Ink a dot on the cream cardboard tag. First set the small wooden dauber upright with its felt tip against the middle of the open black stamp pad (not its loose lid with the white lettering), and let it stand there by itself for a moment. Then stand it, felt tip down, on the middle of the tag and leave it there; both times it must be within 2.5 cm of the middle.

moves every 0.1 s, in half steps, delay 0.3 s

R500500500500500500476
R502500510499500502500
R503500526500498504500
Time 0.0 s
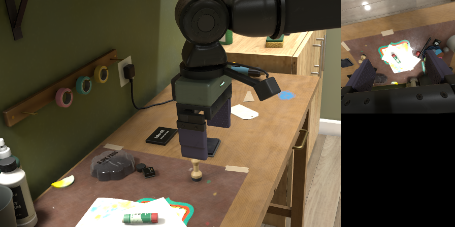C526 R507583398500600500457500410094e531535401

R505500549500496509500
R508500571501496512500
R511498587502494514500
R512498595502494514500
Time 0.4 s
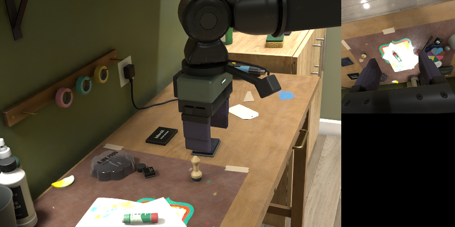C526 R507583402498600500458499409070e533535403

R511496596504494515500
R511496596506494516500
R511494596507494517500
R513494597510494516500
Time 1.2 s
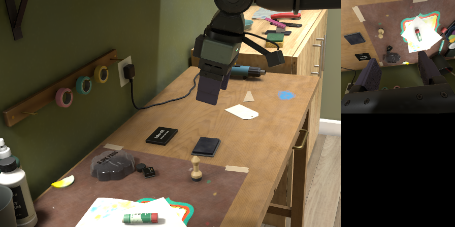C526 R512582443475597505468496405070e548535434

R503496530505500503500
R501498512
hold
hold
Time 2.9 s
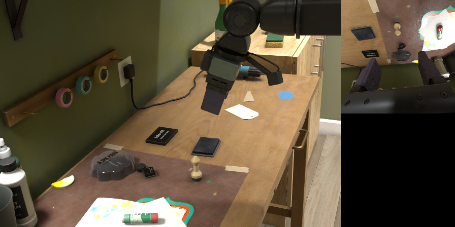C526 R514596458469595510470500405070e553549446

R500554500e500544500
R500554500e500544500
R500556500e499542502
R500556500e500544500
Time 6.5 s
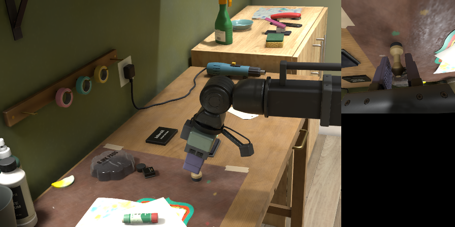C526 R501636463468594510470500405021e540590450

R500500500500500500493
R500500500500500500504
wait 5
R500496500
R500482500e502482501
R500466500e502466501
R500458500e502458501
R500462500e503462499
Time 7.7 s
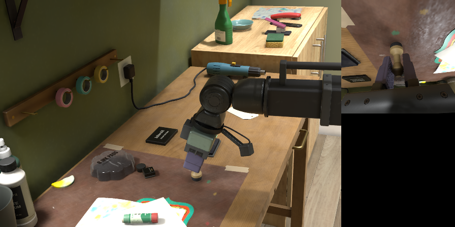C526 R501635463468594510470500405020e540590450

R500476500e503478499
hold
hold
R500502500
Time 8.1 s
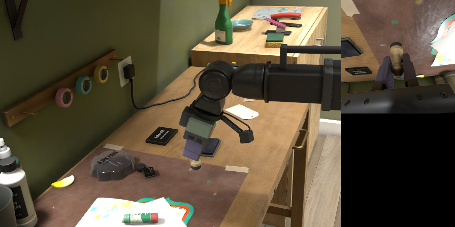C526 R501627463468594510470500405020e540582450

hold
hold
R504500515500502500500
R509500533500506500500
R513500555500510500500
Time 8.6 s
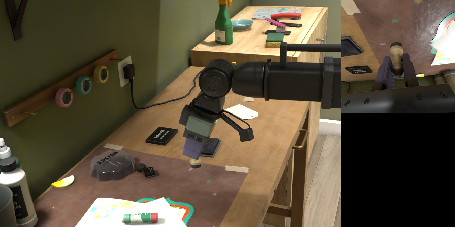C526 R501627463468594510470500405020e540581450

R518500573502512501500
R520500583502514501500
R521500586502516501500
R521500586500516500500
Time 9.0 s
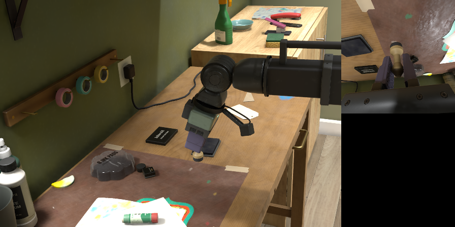C526 R503627472468594511465500406020e541581456

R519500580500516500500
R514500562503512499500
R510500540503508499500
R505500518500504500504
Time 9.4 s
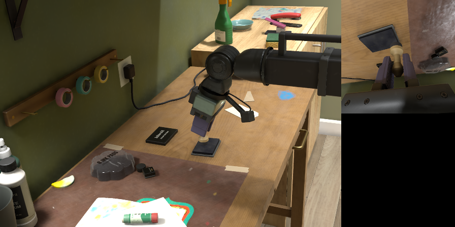C526 R508627490469594515454499411020e544581470

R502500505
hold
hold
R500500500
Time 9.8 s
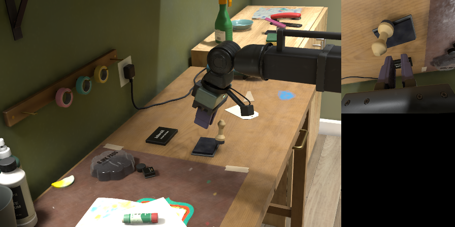C526 R509627498470594517450500414014e545581477

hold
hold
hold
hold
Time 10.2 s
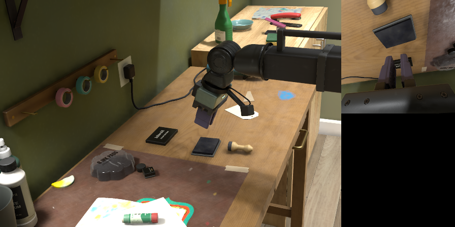C526 R509627498470594517450500413013e545581477

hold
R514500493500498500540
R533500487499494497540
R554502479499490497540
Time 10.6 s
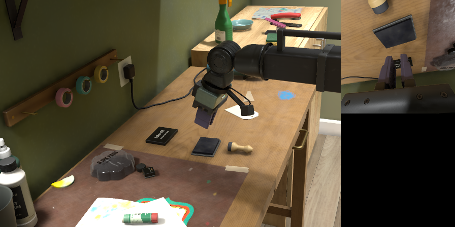C526 R509627498470594517450500413013e545581477

R571502472499486497540
R582502468499486497529
R579502469499486497500
R560502478499488497500
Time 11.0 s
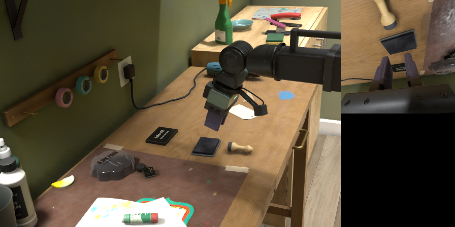C526 R518627495471594515455500411033e552581475

R538502485
R520500492498498499500
hold
hold
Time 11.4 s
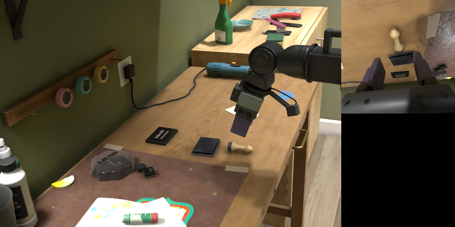C526 R533627489471595512464500407055e567581470

hold
R500500500
R500510500e497510501
R500526500e499526502
R499542502e497538501
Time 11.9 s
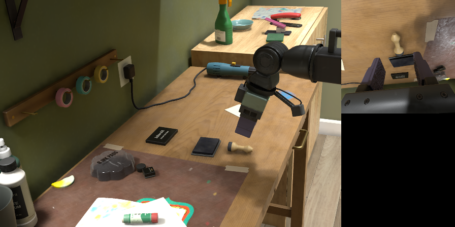C526 R535628488471595511464500407055e570581469

R499552502e496544503
R500552500e497544501
R501548498e500544500
R500536500e503538499
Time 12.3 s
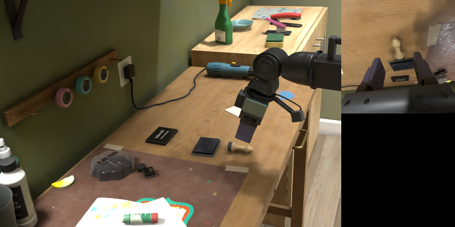C526 R535633488471595511464500407055e570586469

R500518500e500518500
hold
R500498500
hold
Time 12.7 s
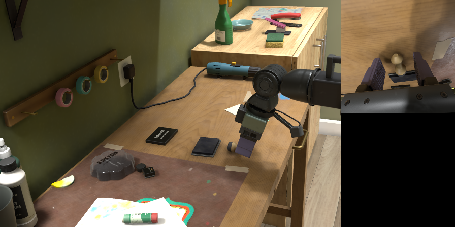C526 R535642488471595511464500407055e570596469

hold
R500500500500500500461
hold
hold
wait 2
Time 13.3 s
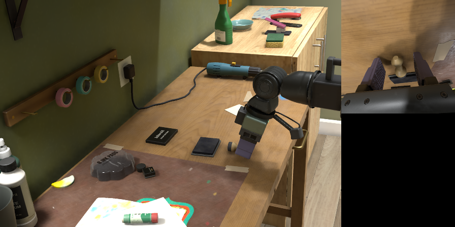C526 R535642488471595511464500407055e570596469

hold
hold
hold
R500500500500500500496
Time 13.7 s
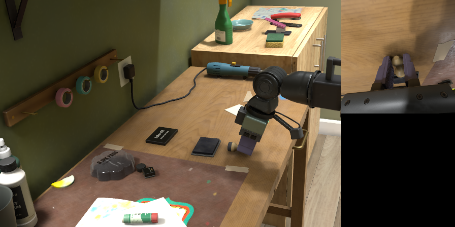C526 R535642488471595511464500407020e570596469

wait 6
R500496500
R500482500e500482500
R500466500e500466500
R500452500e503458499
R500448500e503456499
R500452500e500456500
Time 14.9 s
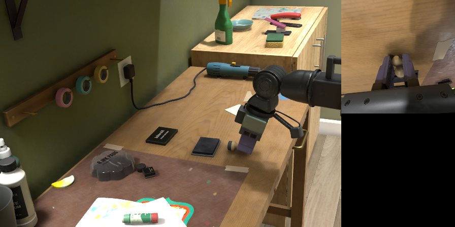C526 R535641488471595511464500407020e570595469

R500464500e497462501
R500482500e497480501
hold
hold
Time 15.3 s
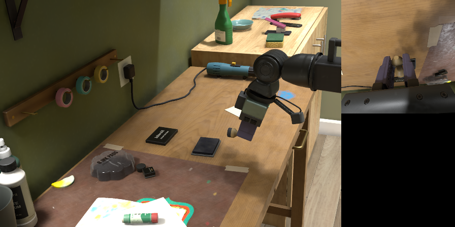C526 R535631488471595511464500407020e570585469

hold
hold
R497500501497504501500
R495500502492508503500
R493500501485516504500
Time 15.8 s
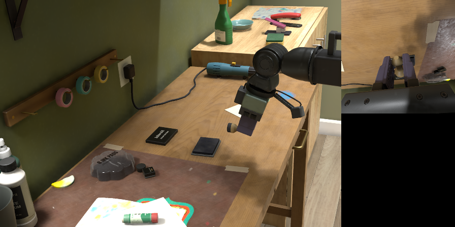C526 R535629488471595511464500407020e570582469

R492498503480522506500
R489498504477524507500
R488498503475524506500
R488496503475526506500
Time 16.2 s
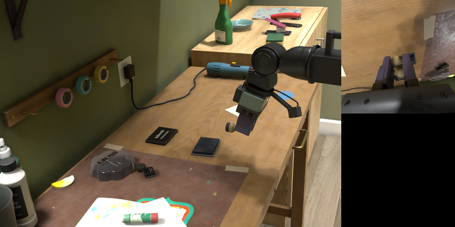C526 R533629488470595506455491411020e569582471

R489494504475526506500
R489494504475524506500
R487492505474524503500
R487492505474524503500
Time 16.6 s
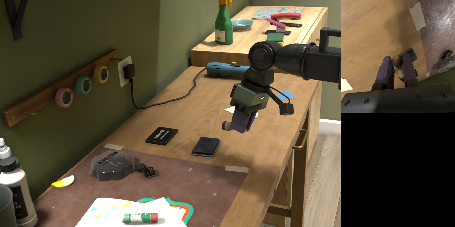C526 R531628489465594494440473425020e568582476

R488492503474524503500
R489490504474524503500
R489490504474522503500
R488488503473522500500
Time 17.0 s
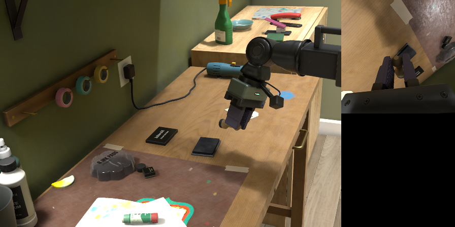C526 R528626490460590483429458444020e567582482

R488486503473522500500
R489486504473522500500
R488486506473522500500
R487486505473520500500
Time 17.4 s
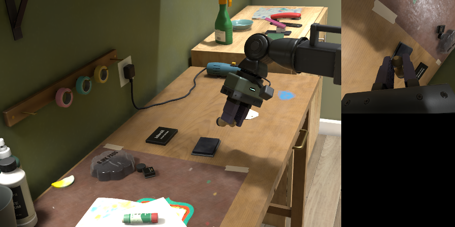C526 R525624491456585473421448467020e566582487

R488484503473520500500
R488482503471520500500
R487482505471520500500
R488482506472518498500
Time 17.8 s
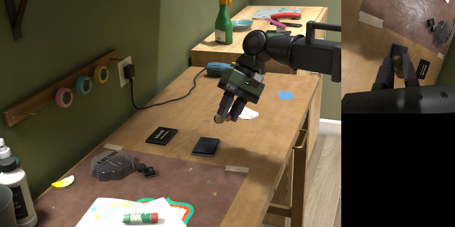C526 R523621492451579463417444491020e566582492

R489482504472516498500
R488480503472516498500
R488478503470516497500
R488478506470516497500
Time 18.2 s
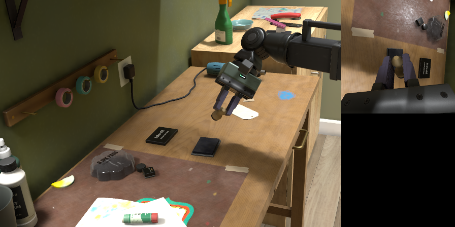C526 R520617493446571455417446515020e565582497

R488478506470516497500
R489476504470514497500
R489476504470514497500
R487476505470514497500
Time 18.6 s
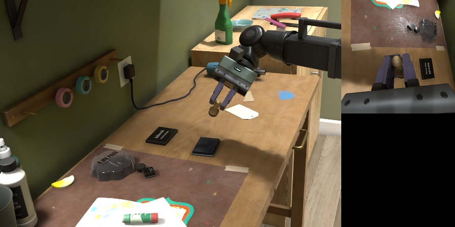C526 R518612494441561447419454537020e564582501

R487476505470512497500
R488476506470510497500
R488474506471510495500
R488472506471510495500
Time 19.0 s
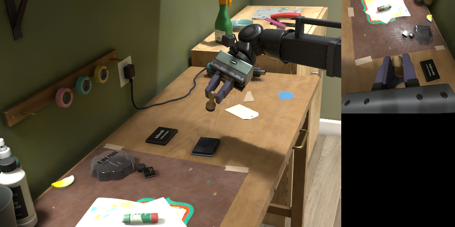C526 R515607494437551441423467554020e563582505

R488472506471510495500
R488474506471508495500
R489476504473506496500
R494480504479504497500
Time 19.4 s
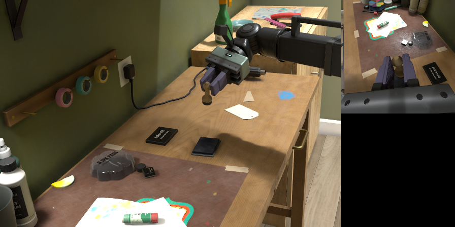C526 R512601496434539436426483566020e562582509

R496486503486504498500
hold
R498498499
hold
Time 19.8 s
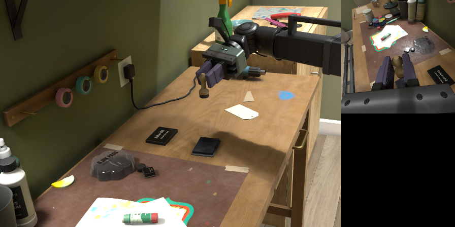C526 R511597497432530433429498570020e561582511

R500500500500500500500
hold
R500508500e500508500
R500520500e500520500
R500532500e500534500
R500544500e500540500
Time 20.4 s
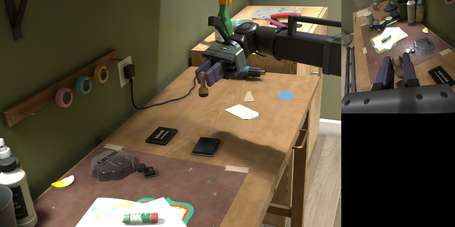C526 R510596497432529433430499571020e561582511

R500554500e498544499
R500556500e498544499
R500554500e498544499
R500550500e500544500
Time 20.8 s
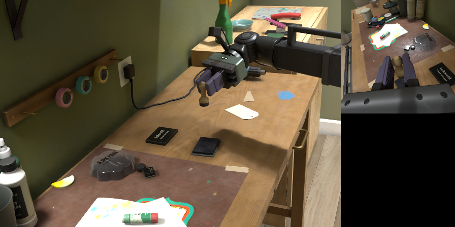C526 R510604497432529433430499571020e561589511

R500550500e500544500
R500550500e500544500
R500550500e500544500
R500548500e500542500
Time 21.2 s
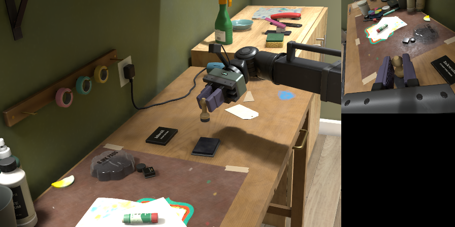C526 R510615497432530433430499571020e560599511

R500550500e500544500
R500548500e500544500
R500540500e502542501
R500526500e502532501
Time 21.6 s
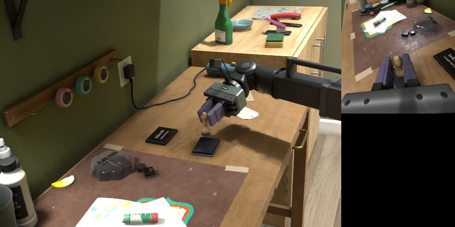C526 R510625497432530433430499571020e560609511

Re500514500
hold
hold
hold
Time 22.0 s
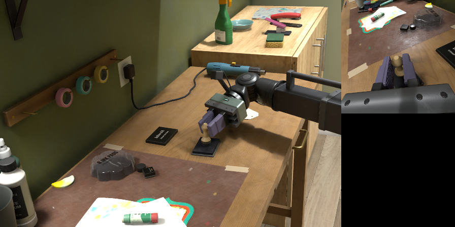C526 R510631497432528433430499571020e561618512

R498504499501500498540
R498504499501500498540
R498504499501500498540
R500504500501500498540
R500504500501500498540
R501502498500500500536
hold
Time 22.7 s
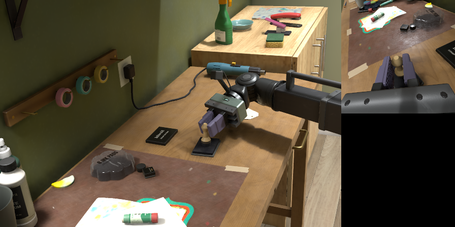C526 R510631497432528433430500571020e561618512

hold
hold
hold
hold
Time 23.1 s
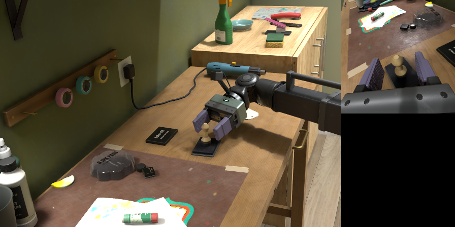C526 R510632497432528433430500571060e561618511

hold
R500496500
R500486500e499486502
R500472500e499470502
R500458500e499462502
R500446500e499456502
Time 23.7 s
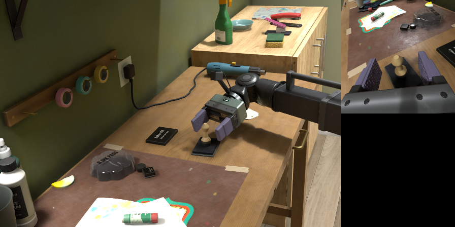C526 R510632497432528433430500571070e561618511

R500444500e499456502
R500448500e499456502
R500450500e499458502
R500452500e499458502
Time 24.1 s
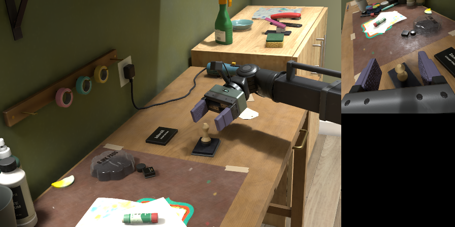C526 R510623497432527432430500571070e561610511

R500450500e499456502
R500452500e499456502
R500452500e499456502
R500458500e498458499
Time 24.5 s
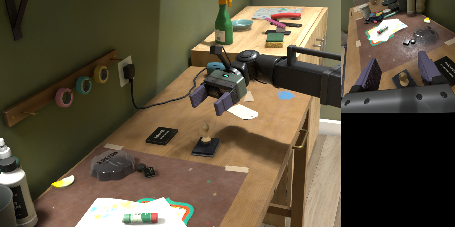C526 R510613497431527432430500571070e561600512

R500472500e498466499
R500488500e498484499
hold
hold
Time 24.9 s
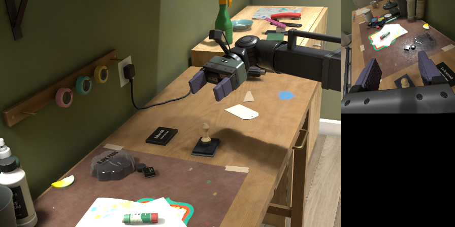C526 R510603497432528432430500571070e561590512

R500506500506498501500
R498510499511498501500
R498518499519496502500
R500524500525494503500
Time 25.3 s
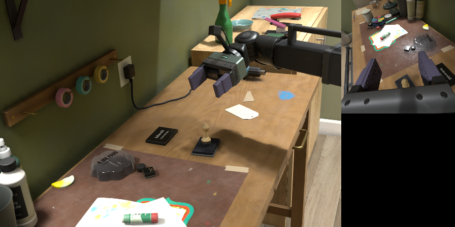C526 R510602497432528433430500571070e561588511

R500528500528492502500
R500530500530492501500
R497530501530492501500
R498530499530490501500
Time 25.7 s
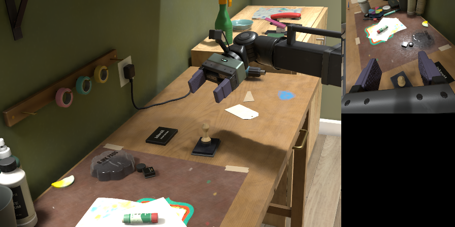C526 R510606496433536435428489568070e560588510

R498528499532488502500
R500526500530488501500
R500528500530488501500
R500528500530488503500
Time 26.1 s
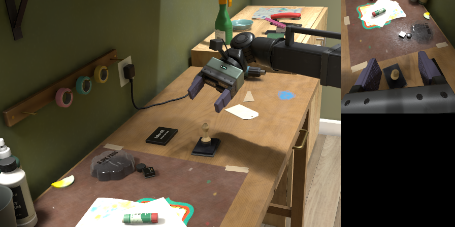C526 R510612496437549440423473559070e558588508

R500526500530486503500
R500524500530486501500
R500522500530484501500
R499522502529484500500
